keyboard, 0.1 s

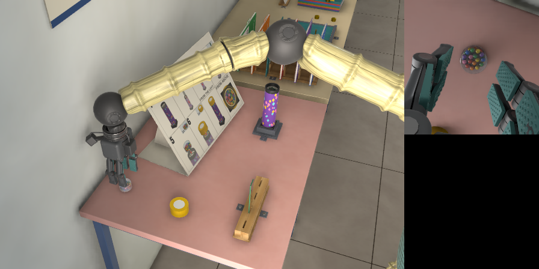R -239 896 858, 0 100 -1, 36 0 93, 54. Camera 964, -1 66 75, 100 1 0

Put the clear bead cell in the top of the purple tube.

> f3
